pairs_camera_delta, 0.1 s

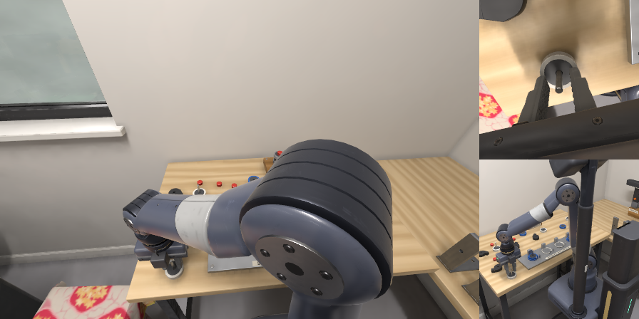R -180 278 524, 0 79 62, 100 -5 7, 28. Base. Camera 584, 0 -79 -62

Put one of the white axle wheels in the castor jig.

position x=+0 y=+0 z=+0 grip=-28
